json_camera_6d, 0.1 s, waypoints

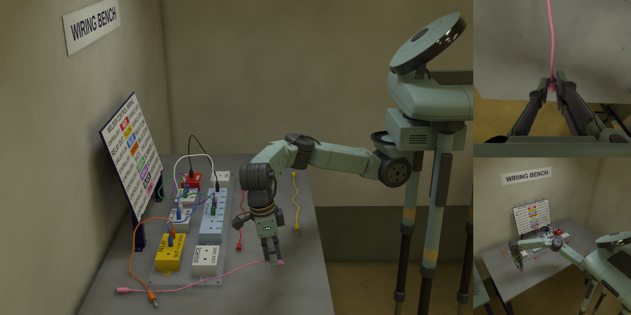R 96 264 1419, 20 88 43, -7 -42 90, 14. Base. Camera 877, -3 -93 -37
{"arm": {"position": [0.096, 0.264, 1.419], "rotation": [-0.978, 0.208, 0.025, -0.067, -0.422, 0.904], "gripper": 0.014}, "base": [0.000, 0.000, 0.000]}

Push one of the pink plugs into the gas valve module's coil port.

{"arm": {"position": [0.085, 0.165, 1.368], "rotation": [-0.939, -0.007, -0.343, -0.319, -0.351, 0.880], "gripper": 0.000}, "base": [0.000, 0.000, 0.000]}
